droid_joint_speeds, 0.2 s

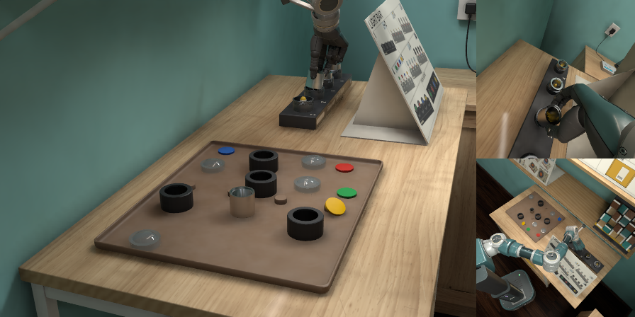R joints 83 142 -107 92 65 -79 131, -96 -698 101, 16 -12 -98, -98 -16 -14, 35, tips 14 21 124, 23 72 125, 6 71 125, -10 43 56, -22 42 51. Torso joints 777. Base. Camera 1167 64 494, -71 -58 -39, -62 78 -3

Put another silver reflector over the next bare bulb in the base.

[-0.04, -0.06, -0.03, -0.03, 0.01, -0.06, -0.01, 0.79, 0.000, 0.000, 0.000, 0.000, 0.000, 0.000, 0.000, 0.000, 0.000, 0.000, 0.000, 0.000, 0.000, 0.000, 0.000, 0.000, 0.000, 0.000, 0.00]
